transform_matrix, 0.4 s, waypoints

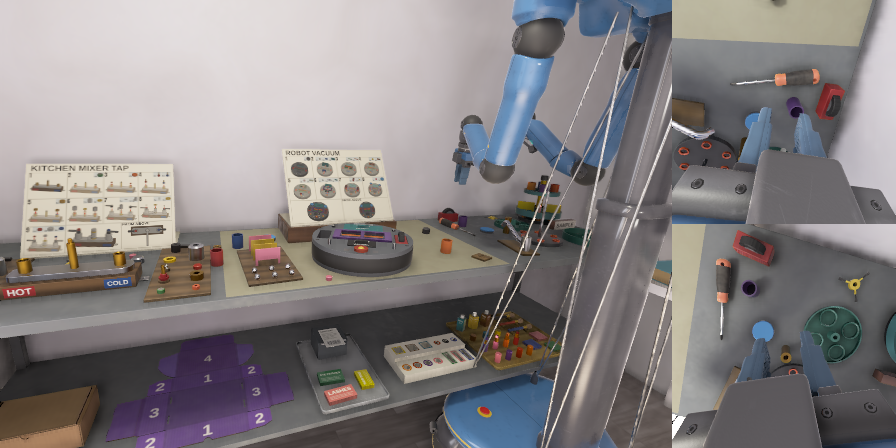R 495 -139 261, 29 9 -95, 43 -90 4, 35. L 493 58 221, 15 -5 -99, 98 -12 16, 28. Base. Camera -690 1017 422, 91 -32 -28, -32 -94 4
right matrix: 0.852 0.434 0.292 0.495 0.426 -0.900 0.093 -0.139 0.303 0.045 -0.952 0.261; gripper: 0.035
left matrix: 0.125 0.980 0.153 0.493 0.992 -0.119 -0.050 0.058 -0.031 0.158 -0.987 0.221; gripper: 0.028
base: 0.000 0.000 0.000

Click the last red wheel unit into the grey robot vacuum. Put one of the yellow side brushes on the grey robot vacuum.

right matrix: 0.852 0.434 0.293 0.495 0.427 -0.900 0.091 -0.137 0.303 0.047 -0.952 0.261
left matrix: 0.125 0.980 0.154 0.493 0.992 -0.118 -0.053 0.060 -0.033 0.159 -0.987 0.221
base: 0.007 -0.053 0.000
